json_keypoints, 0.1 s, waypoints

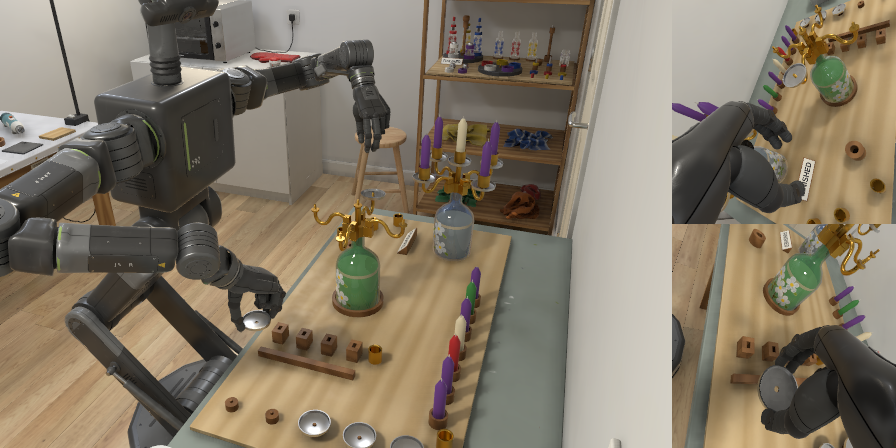R 341 -282 897, 1 0 -100, 45 89 1, 49, tips 15 11 124, 24 75 125, 6 76 125, -10 42 56, -22 41 51. L 379 257 1057, 0 0 -100, -64 76 0, 47, tips 14 -16 124, 24 -78 125, 6 -77 125, -10 -40 66, -21 -39 60. Base. Camera 805 -1046 1571, -32 82 -48, 93 36 -2
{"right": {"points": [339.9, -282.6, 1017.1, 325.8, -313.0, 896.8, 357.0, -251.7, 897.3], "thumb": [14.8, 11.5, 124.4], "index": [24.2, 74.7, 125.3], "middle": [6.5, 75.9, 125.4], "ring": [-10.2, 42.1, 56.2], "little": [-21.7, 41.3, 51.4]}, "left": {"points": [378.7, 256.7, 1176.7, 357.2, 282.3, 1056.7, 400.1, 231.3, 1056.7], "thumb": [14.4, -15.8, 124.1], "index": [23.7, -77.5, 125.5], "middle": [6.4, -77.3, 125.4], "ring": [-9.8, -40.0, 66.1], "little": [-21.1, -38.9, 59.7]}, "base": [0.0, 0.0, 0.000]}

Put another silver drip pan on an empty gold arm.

{"right": {"points": [352.9, -226.7, 1063.5, 339.3, -251.1, 943.6, 366.7, -203.2, 943.4], "thumb": [15.8, 22.9, 123.7], "index": [23.5, 69.4, 124.5], "middle": [6.4, 69.3, 124.0], "ring": [-10.5, 42.1, 55.8], "little": [-21.5, 41.9, 50.8]}, "left": {"points": [379.7, 257.2, 1176.5, 358.0, 282.8, 1056.5, 401.3, 231.4, 1056.5], "thumb": [14.5, -15.9, 124.1], "index": [24.0, -78.0, 125.4], "middle": [5.9, -77.8, 125.4], "ring": [-9.5, -40.9, 64.6], "little": [-20.9, -38.9, 59.7]}, "base": [0.0, 0.6, 0.000]}
